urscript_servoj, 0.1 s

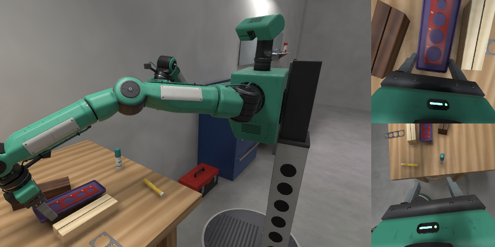R joints 76 -13 -57 90 -113 90 8, 463 287 259, 6 57 -82, 99 -11 0, 70. L joints 102 40 134 38 45 91 -171, 514 758 45, -9 -36 -93, -96 26 -1, 84. Torso joints 599. Camera -92 1036 505, 43 -84 -34, -89 -46 1
servoj([1.3196, -0.2300, -0.9967, 1.5777, -1.9734, 1.5742, 0.1469]) # right
rq_move(93) # right
servoj([1.7837, 0.6952, 2.3358, 0.6619, 0.7890, 1.5802, -2.9802]) # left
rq_move(59) # left
set_torso([0.599])

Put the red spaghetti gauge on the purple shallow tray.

servoj([1.3168, -0.2292, -0.9989, 1.5786, -1.9750, 1.5724, 0.1465]) # right
servoj([1.7115, 0.6949, 2.3190, 0.6339, 0.8664, 1.5799, -2.9913]) # left
rq_move(92) # left
set_torso([0.600])
